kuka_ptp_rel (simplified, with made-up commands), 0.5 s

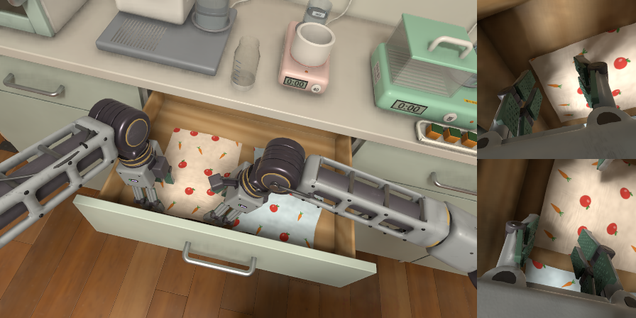R joints 73 -10 -85 72 -105 68 -10, 466 320 732, 0 40 -92, 100 0 0, 60. L joints 106 88 -117 108 96 -76 -73, 465 466 730, 0 -17 -99, 100 -1 1, 61. Torso joints 166. Camera 188 304 1354, 55 -1 -83, 18 -98 13

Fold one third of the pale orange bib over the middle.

R: PTP_REL {A1 -1.19, A2 -1.03, A3 -1.05, A4 -2.16, A5 -0.55, A6 -1.47, A7 -0.90}
L: PTP_REL {A1 -1.89, A2 -0.19, A3 -0.75, A4 -0.13, A5 -0.74, A6 2.49, A7 -0.22}
